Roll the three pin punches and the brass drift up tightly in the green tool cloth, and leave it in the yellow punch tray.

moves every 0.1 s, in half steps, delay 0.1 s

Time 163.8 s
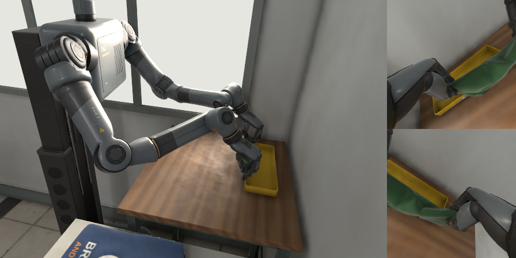C529 R557641433503600504596498473000t515535623i524550625m506547625r487547621e451606394 L571640481501600494405503530000t516465624i524449625m506453624r487452621e471606540

R574496535 L567496538
R574498535 L566498536
R564508529 L558508533
R553518524 L549518527
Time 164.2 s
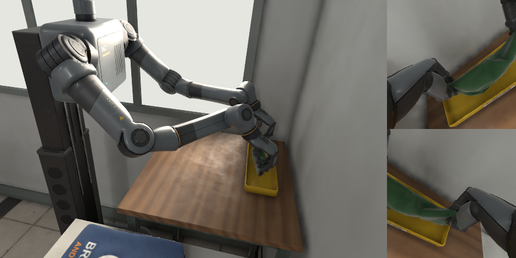C529 R574642441503600504596498473000t515535623i524550625m506547625r487547621e465600405 L586640488501600495405503530000t516465624i524449625m506453624r487452621e480598538

R533530513 L528530516
R514536504 L511534506502500498500
R502532500 L500530500
R498522498 L498520500
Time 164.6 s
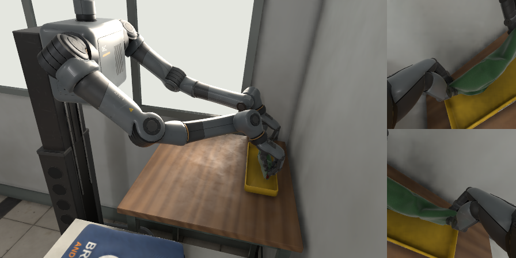C529 R580649444503600504596498473000t515535623i524550625m506547625r487547621e471595413 L592647492501600496405503530000t516465624i524449625m506453624r487452621e484594534

R498510498 L498510502
R498504500498502500500
hold
R498498500500500500500
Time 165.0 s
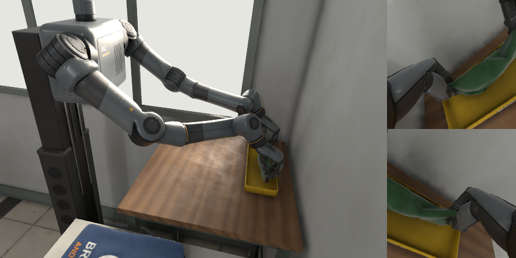C529 R580651444503600503596498472000t515535623i524550625m506547625r487547621e471595415 L592650491502600496405503530000t516465624i524449625m506453624r487452621e484594533

L498498500
hold
R498496500
L498498500
hold
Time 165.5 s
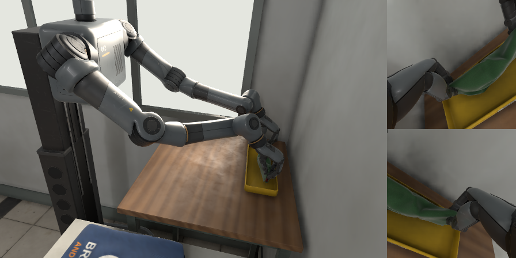C529 R580651443503600503596498473000t515535623i524550625m506547625r487547621e471596415 L592650491502600496405503530000t516465624i524449625m506453624r487452621e484594533

hold
L498496500
R496504497 L498502500
R496514499 L496514501
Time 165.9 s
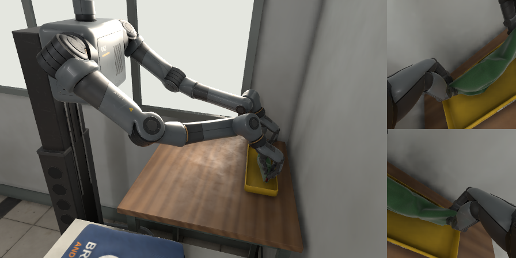C529 R580651443503600503596498473000t515535623i524550625m506547625r487547621e471596415 L592650491502600496405503530000t516465624i524449625m506453624r487452621e484594533

R492522501 L492522501
R490524503 L488524502498502500500
R486522502498500498500 L486520502
R481518503 L483516504
